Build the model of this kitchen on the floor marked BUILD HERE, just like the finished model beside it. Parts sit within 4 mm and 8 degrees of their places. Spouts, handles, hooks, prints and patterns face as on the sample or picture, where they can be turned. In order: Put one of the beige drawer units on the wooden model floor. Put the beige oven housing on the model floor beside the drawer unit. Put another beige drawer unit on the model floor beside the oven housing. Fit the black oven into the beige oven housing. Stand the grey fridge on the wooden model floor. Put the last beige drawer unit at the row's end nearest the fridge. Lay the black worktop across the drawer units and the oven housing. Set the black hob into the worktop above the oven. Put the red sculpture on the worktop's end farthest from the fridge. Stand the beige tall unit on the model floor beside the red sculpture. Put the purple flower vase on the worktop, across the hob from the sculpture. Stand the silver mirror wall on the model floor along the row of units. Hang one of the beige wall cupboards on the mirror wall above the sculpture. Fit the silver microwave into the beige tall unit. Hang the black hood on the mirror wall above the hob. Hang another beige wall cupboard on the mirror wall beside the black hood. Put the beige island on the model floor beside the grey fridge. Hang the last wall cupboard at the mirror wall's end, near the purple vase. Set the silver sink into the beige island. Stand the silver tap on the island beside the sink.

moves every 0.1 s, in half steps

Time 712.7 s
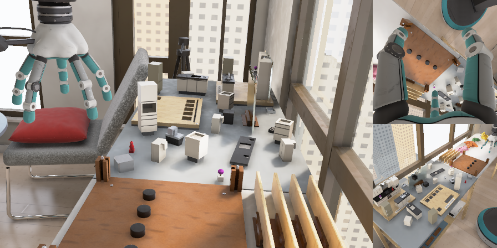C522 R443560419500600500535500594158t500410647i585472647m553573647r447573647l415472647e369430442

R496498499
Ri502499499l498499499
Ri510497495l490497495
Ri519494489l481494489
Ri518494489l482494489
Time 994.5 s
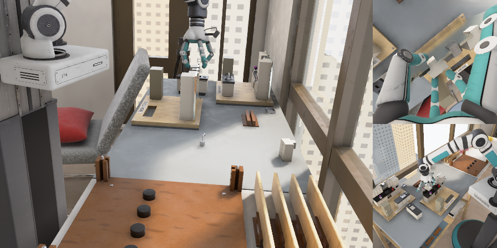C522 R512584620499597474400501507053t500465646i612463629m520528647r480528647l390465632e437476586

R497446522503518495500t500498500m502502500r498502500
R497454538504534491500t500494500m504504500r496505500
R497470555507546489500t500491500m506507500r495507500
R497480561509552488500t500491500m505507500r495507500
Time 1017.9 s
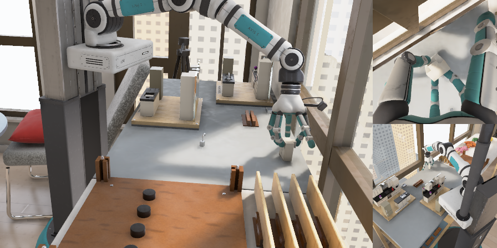C522 R584618513501596473400500495039t500472646i606466635m516522647r484523646l394466636e499517572

R496474499i494502505
R498476500r502496499l502501502
R498484501i498501502
hold
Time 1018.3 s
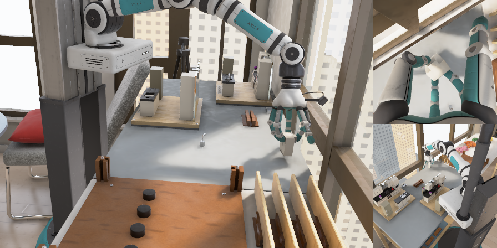C522 R583615513501596473400500495039t500472646i601467639m516522647r484522646l398467639e498514573

hold
hold
R495496503500496500500
R492492508500488502500
R487488518499474506500
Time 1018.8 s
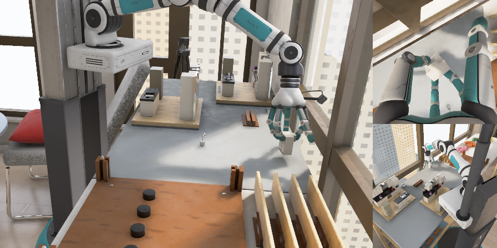C522 R583614515502596473401498488039t500472646i601467639m516522647r484522647l398467638e498512573

R481484526500464510500
R478478532499454514500
R475476535498448516500
R474476539500446516500
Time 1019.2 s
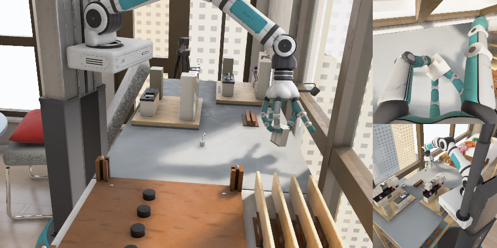C522 R578610522502596472412488454039t500472646i601467639m516522647r484522647l398467638e496503577

R474476539500446516500
R474476537500446516500
R472476536500446516500
R474476537501446515500
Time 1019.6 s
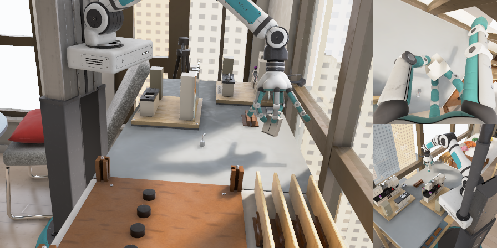C522 R573605530501596472440479423039t500472646i601467639m516522647r484522647l398467638e492493581

R474476539501446515500m499495498l501500500
R474478539500446516500
R474478537500446516500l502500501
R474476537500446516500l504501503
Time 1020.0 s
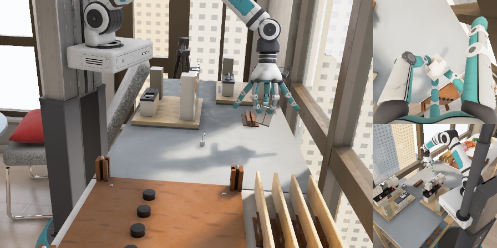C522 R568600539501596473479473406039t500472647i601467639m516522647r484522646l399467639e487485586

R472476536500446516500m498496498r501496498l505502503
R472476536500446516500
R474476537500446516500l501500500
R474476537498446516500l502501501
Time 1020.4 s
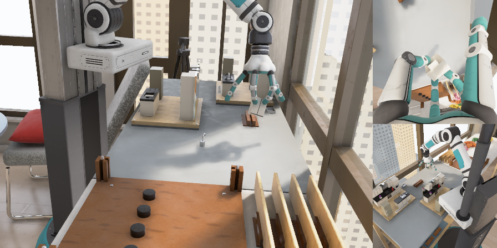C522 R563596547501596472522473406039t500472647i601467639m516522646r484522646l404469641e483478590

R472478536498446516500
R474478537500446516500
R474476537500446516500
R474476537500446516500
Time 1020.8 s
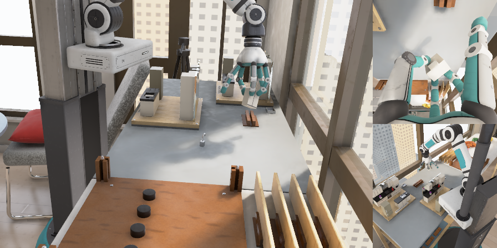C522 R558591556501596472561477424039t500472647i601467639m516522646r484522646l405470642e477473595

R474476539500446516500
R472478536500446516500
R472478536500446516500
R474478537500446516500
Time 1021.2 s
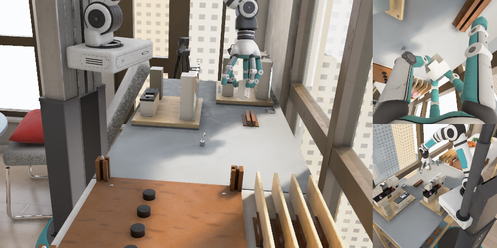C522 R553586564501596472589486456039t500472647i601467639m516522646r484522646l405470643e472467599

R474476537500446516500
R474476537500446516500
R472478536502446517500
R472478536502446517500
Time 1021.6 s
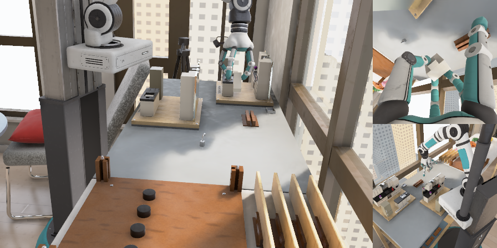C522 R547582573500596472600498495039t500472647i601467639m516522646r484522646l405470643e465463603

R474478537501446515500
R474480537501446515500
R474478537500446516500
R475478535500446516500
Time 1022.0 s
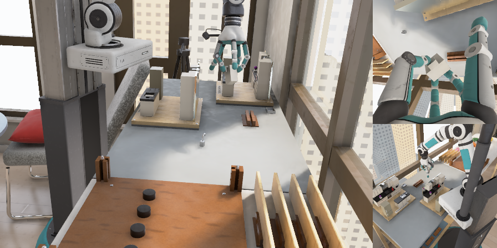C522 R542577581501596472593510536039t500472647i601467639m516522646r484522646l405470643e459460607

R474478537500446516500
R472478536500446516500
R472478536500444516500
R474478537500444516500
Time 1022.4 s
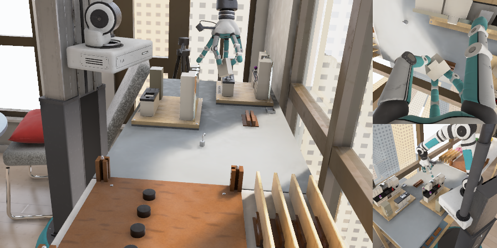C522 R537573590500596472568520570039t500472647i601467639m516522646r484522646l405470643e452457609

R474478537500446516500
R474478537501446515500
R472480536501446515500t500507497m499496499r501496499l501500501
R472478536500446516500
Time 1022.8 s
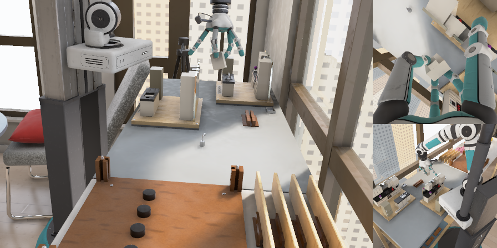C522 R532569598501596472532526591039t500472646i601467639m516522646r484522646l405470643e446455611

R474478537500446516500
R474478537500446516500
R474478537500446516500l499499499
R474478537500446516500
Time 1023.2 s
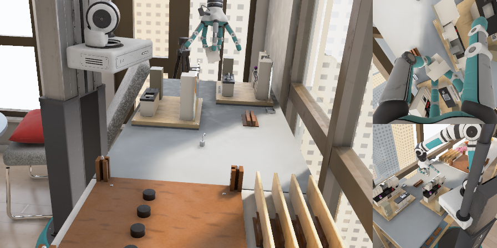C522 R527564606500596472489528595039t500472646i601467639m516522647r483522646l406469643e440454613

R472480536500446516500
R472482536500446516500l501500500
R475482535502446517500
R475486535502446517500
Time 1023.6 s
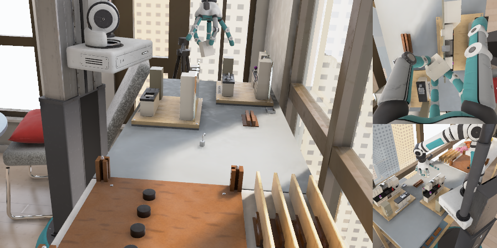C522 R522561615500596472448524582039t500472646i601467639m516522647r483522646l407469643e434453613

R474492537500446516500
R474498537501446515500
R474502537501446515500
R475506535500446516500
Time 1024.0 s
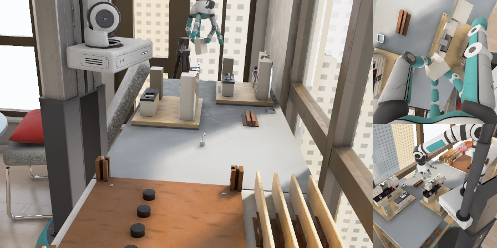C522 R517561623500596472417516554039t500472646i601467639m516522647r483522646l407469643e431452613

R475512535502446517500
R475516535502446517500
R475518533501448515500
R481528528501458513500
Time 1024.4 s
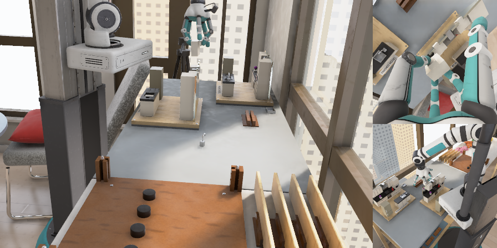C522 R512565631500596472402505517039t500472646i601467639m516522647r483522646l407469643e431452614

R485534519500470508500
R492532508501486504500
R496526501501496502500
R499514498
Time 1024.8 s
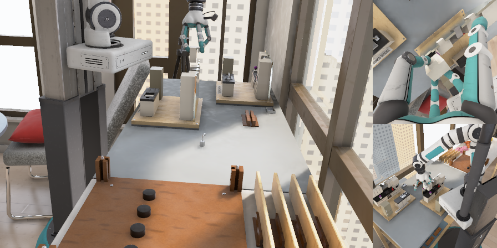C522 R510572633499596472400501507039t500472646i601467639m516522647r483522646l407469643e434453616

hold
R499498498
hold
hold
R498498500
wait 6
R499500496
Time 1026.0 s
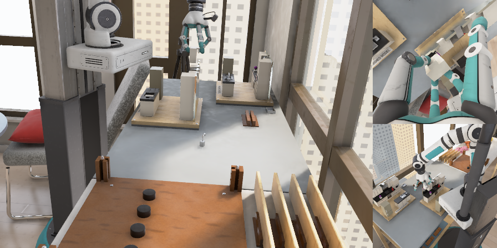C522 R510572633499596472400502508039t500472646i601467639m516522647r483522646l407469643e435453616

hold
hold
hold
R499504498
R501508496
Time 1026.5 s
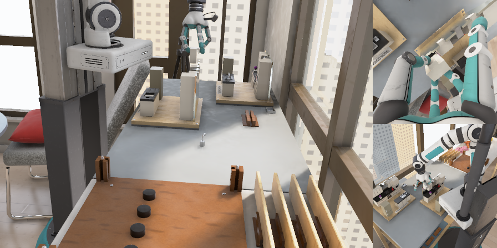C522 R510572633499596472400502508039t500472646i601467639m516522647r483522646l407469643e435453616

R501510496502500500500
R500510498
R499506498
R499504498m498496499
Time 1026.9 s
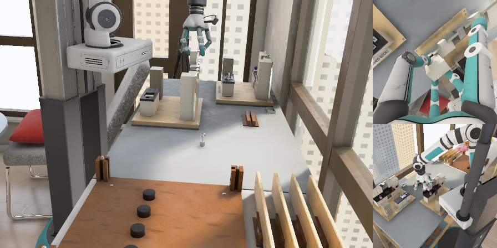C522 R511574633499596473400501508039t500472646i601467639m516522647r483522646l407469643e436453617

R499510498500500500500
R499518498
R498520500
R498516500
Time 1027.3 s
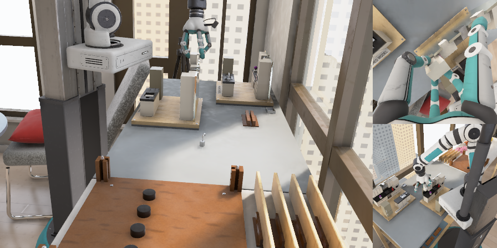C522 R511578633499596473400501508039t500472646i601467639m516523647r483522646l407469643e439454618

R501508496
R506502493
R508500494
R507502496
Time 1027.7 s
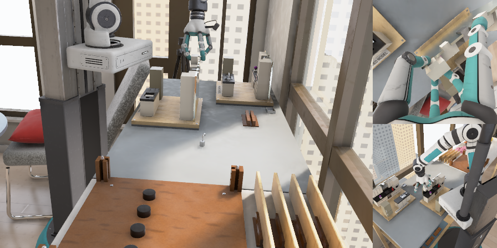C522 R512579632499596473400501508039t500472646i601467639m516523647r483522646l407469643e440454618

R503508497
R500512498
R499514498
R499512498
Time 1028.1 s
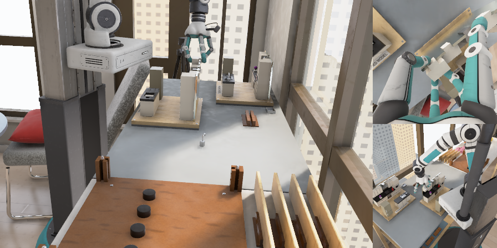C522 R513582632499596473400501508039t500472646i601467639m516523647r483523646l407469643e443455619

R498510500
R498508500
R496508499
R497508497
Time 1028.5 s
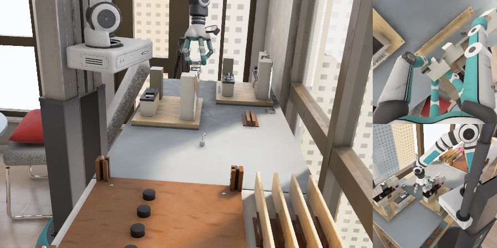C522 R513584632499596473400501508039t500472646i601467639m516523647r483523646l407469643e444455620

R497508497
R497508497
R498508500
R498508500
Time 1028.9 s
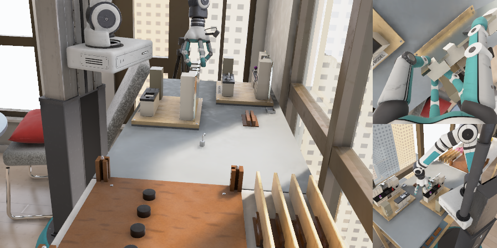C522 R513586632499596473400501508039t500472646i601467639m516523647r483523646l407469643e445455620

hold
hold
hold
R499500498t500503499i501500500m499498499r501498499
Rt500501500m500499500r501500500
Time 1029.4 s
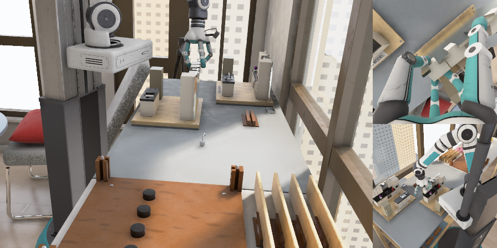C522 R513587632499596473400501508039t500472646i601467639m516523647r483523646l407469643e446456620

Rt500499500m500501500r500501500
Rm501501500r499501500
Rt500499500i499500501
Rt500499500i500500501m501501500r498501500
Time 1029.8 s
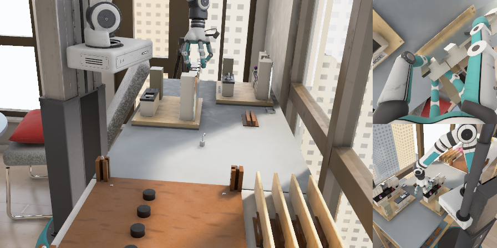C522 R513587632499596473400501508043t500471647i601467639m517524647r483524647l407469643e446456620

Rt500495500m503504500r497504500l499500499
Rt500494500i506498495m504505500r497504500l490497494
Rt500496500i508497493l485496491
Rm502502499l485495490
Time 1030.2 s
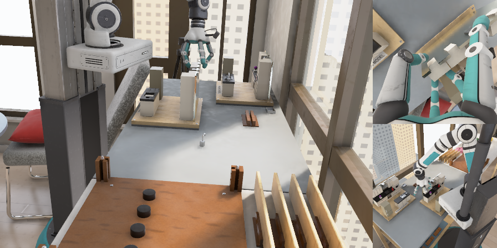C522 R513587632499596473400501508053t500465647i603467637m520528647r480528647l396466637e446456620

Ri506498495l490497492
Rl494498495
Rl497499497
Rl496499496
Ri504499497
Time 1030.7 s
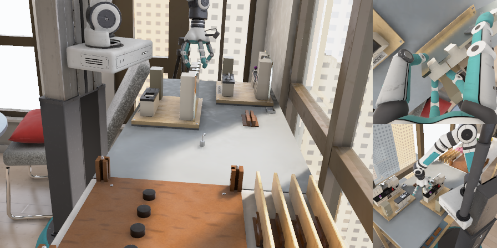C522 R513587632499596473400501508053t500465647i606466635m520528646r480528647l390464632e446456620

hold
Ri504499497l496499496
Ri504498496l496499496
R499488498i504499496
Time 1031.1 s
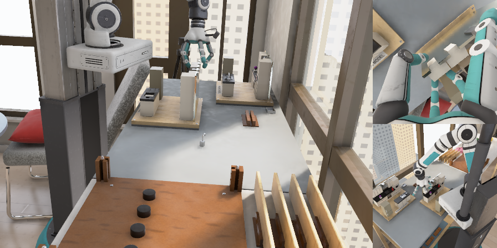C522 R513587632499596473400501508053t500465647i610464632m520529646r480528647l390464632e446456620

R499474498
R496456499i504499496
R496444499i503499497
R498452500
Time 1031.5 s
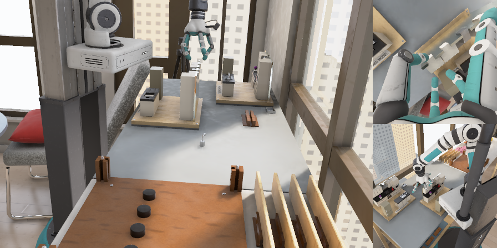C522 R513578632499596473400501508053t500465647i610464632m520529646r480528647l390465632e440454618

R500468498
R500484498i504499496
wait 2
Rt500499500i502499498l498499498
Rt500492503i498500502m505506503r495506503l501500501
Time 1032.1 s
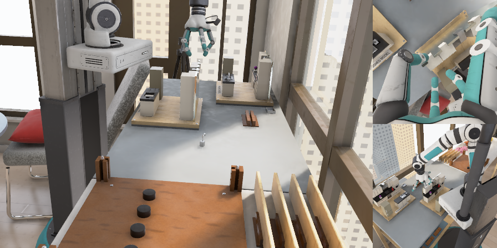C522 R513575632499596473400501508053t500465647i611464631m520529646r480528647l390464632e438454617

Rt500475505i490503508m515520505r485521505l510503507
Rt500457503i481506513m526535503r475535502l519506512
Rt500457498i478507513m528538498r473538497l522507513
Rt500468495i484505508m520528495r480528495
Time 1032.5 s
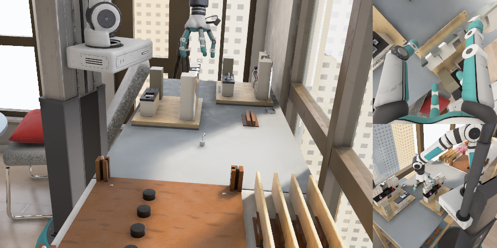C522 R513575632499596473400501508128t500427651i592470645m542558651r458558651l405469642e438454617

Rt500483496i493502502
hold
Rt500497499
R499498498t500505500i501500498m500499500r500499500l503501501
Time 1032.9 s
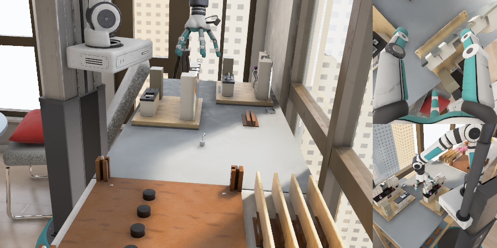C522 R513575632499596473400501508158t500410647i584473648m552573647r447573647l413472646e438454617

R501496494500506498500t500511500i497501499m497496500r503496500l506502500
R507494487501512496500t500512500i493502500m495493500r505493500l509503500
R518492478501524494500t500510499i491503499m494492499r506492499l510503499
R529490468502534490500t500507499i490503499m494492499r506492499l510503499
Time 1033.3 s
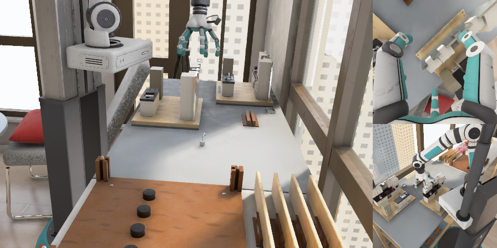C522 R515574629499596474402503518144t500422647i578475647m548566647r452566647l423475647e439454617

R538488462505544489500t500505500i490503500m494491500r506492500l510503500
R541488459505550487500t500504500i490503500m494491500r506491500l510503500
R543488459503552486500t500504500i490503500m493491500r507491500l511503500
R545488462503554486500t500505500i489504500m493491500r507491500l511504500
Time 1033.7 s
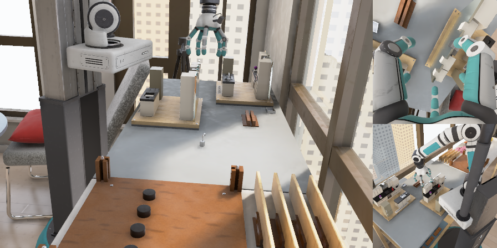C522 R524572621499597477415511551123t500428647i566479647m540555647r460556647l435479647e442454615

R546494464503554486500t500507500i489504500m493491500r507491500l511504500
R545500468503554486500t500508500i489504500m493490500r507491500l511504500
R546506472505552489500t500508500i489504500m493490500r507490500l512504500
R546512474505552489500t500508500i489503500m493490500r507490500l512504500
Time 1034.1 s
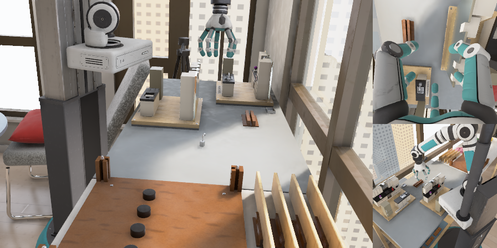C522 R534572614499598481444515581100t500437647i553483647m532545647r467545647l447483646e449456614

R547520477503554488500t500508500i489503500m493490500r507490500l511504500
R547526479503554488500t500509500i488504500m493490500r507490500l511503500
R546534482504554491500t500510500i489504500m494491500r506491500l510503500
R547538487504554491500t500510500i495502500m497496500r503496500l505501500
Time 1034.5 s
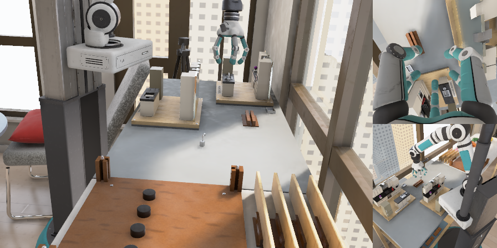C522 R545578610499599484482515597075t500447647i540487647m524534647r475534647l460487647e460460613

R548542489504554491500t500511500i495501500m498497500r503496500l504501500
R548542491504554491500t500511500
R547542493504554491500t500502499i495502499m497496499r503496499l504502499
R548542497504554491500t500504498i490503497m494492497r506492497l510503497
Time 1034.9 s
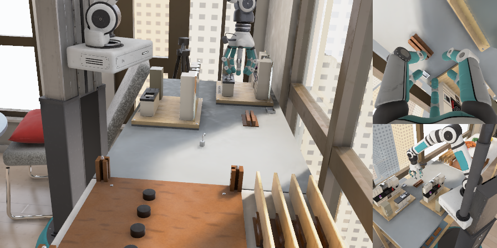C522 R556588608499599488524512596061t500459647i536488647m522531647r478530647l464488646e473467612

R549542502506554493500t500503500i500501500m499500500r499500500l501500500
R549542504506554493500t500503500i498501500m499499500r501499500l501500500
R548544506504554493500t500506499i495502498m497496498r503496498l505502498
R550542508503554495500t500500501i503499501m502502501r498503501l497499501
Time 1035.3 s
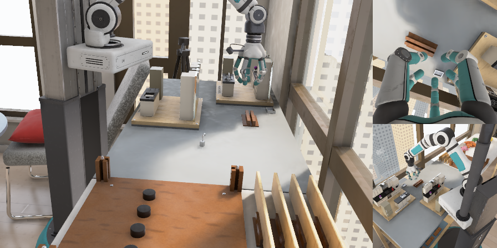C522 R568598609500600492561507579054t500462646i531490646m520527645r480527646l468489645e484477612

R550542512505554495500t500501501r498503501
R550542514505554495500t500499501
R551542517505556495500
R552542521505556495500
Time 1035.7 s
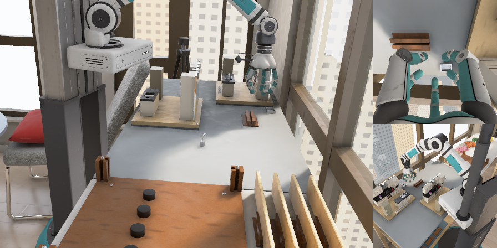C522 R579607612499600495588503547057t500463647i535489647m522530647r478530646l465488646e494488613

R551544525505554497500
R549542527505552497500
R545538526505548497500
R538534522505540497500
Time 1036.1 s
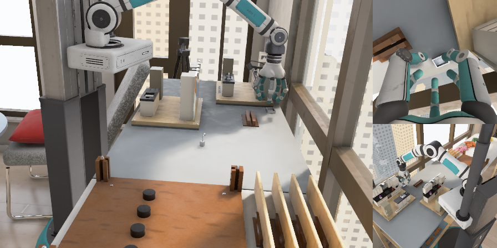C522 R591617618499600499600501510058t500463647i535489647m522530647r478530647l465488647e503502614

R524528512502524499500
R509520504500510498500
R500510500500504498500
hold
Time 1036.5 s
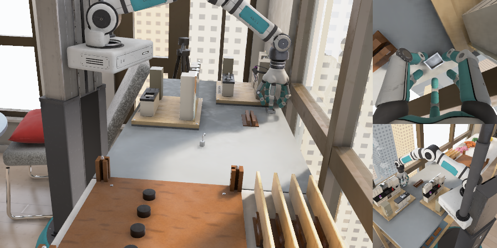C522 R594622620500600500600500498058t500463647i535489647m522530647r478530647l465488647e505509615

hold
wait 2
R496496499
hold
hold
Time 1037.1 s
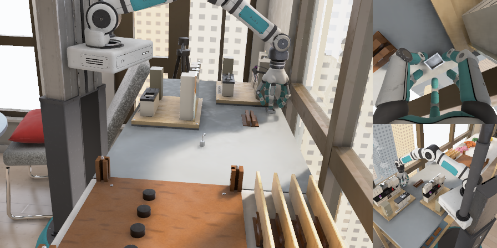C522 R594622620500600500600500498058t500463647i535489647m522530647r478530647l465488647e505508615

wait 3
R498496500
hold
hold
R496498499
hold
R498502500
R498510500
R498520500500498500500
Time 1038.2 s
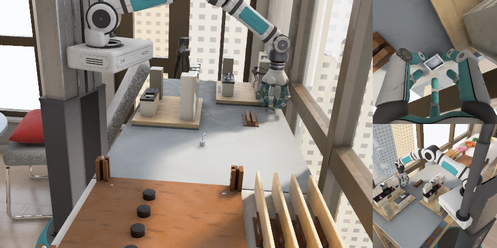C522 R594624620500600500600500498058t500463647i535489647m522530647r478530647l465488647e506509615

R499524498t500502500i498500500m499499500r501499500l501501500
R497520497t500505500i495501500m497496500r503496500l505502500
R496514499
Rt500504500i496502500m497496500r503496500l505501500
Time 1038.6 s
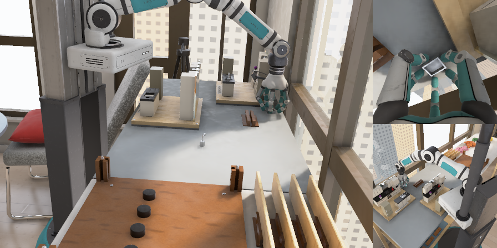C522 R594628620500600500600500499050t500467647i531490647m519527647r481527647l469490647e507512615

R498500500t500503499i495502498m497496498r503496498l504501498
Rt500501500i498501500m499499500r501499500l501500500
Rt500504500i496501500m498497500r502497500l503501500
Ri501499501l498500501
